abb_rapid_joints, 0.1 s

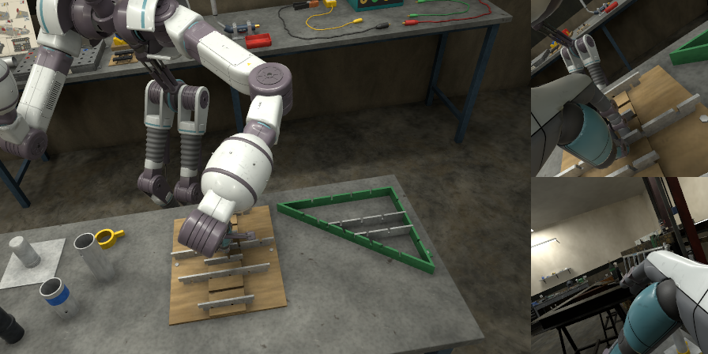R joints 69 7 -15 133 26 -86 69, 659 30 488, 39 83 -41, 90 -24 38, 119, tips 21 -14 152, 30 130 154, 6 130 155. L joints 92 68 -78 72 108 -114 -144, 569 604 33, -7 -4 -100, 87 49 -8, 0, tips 22 -47 153, 34 -67 155, 9 -67 154. Torso joints 471. Base. Camera 1122 1021 890, -66 -32 -68, -37 93 -8
T_ROB_R: MoveAbsJ [69.0,6.7,-15.1,133.3,25.8,-86.0,69.0], vmax, fine, tool0;
T_ROB_R: g_MoveTo 119.0;
T_ROB_R: Set_thumb [21.3,-13.6,151.9];
T_ROB_R: Set_index [29.9,129.6,153.6];
T_ROB_R: Set_middle [5.7,130.3,154.5];
T_ROB_L: MoveAbsJ [91.8,68.1,-78.3,72.1,108.0,-113.5,-144.1], vmax, fine, tool0;
T_ROB_L: g_MoveTo 0.0;
T_ROB_L: Set_thumb [21.6,-47.0,152.8];
T_ROB_L: Set_index [33.7,-67.0,154.7];
T_ROB_L: Set_middle [8.6,-67.2,154.5];
Set_torso [470.7];
Set_base [0.0,0.0,0.0];

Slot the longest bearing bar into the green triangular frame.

T_ROB_L: MoveAbsJ [92.0,68.3,-78.2,72.5,108.1,-113.8,-143.9], vmax, fine, tool0;
T_ROB_L: Set_thumb [23.6,-63.8,146.8];
T_ROB_L: Set_index [31.8,-58.4,151.6];
T_ROB_L: Set_middle [7.8,-58.5,150.4];
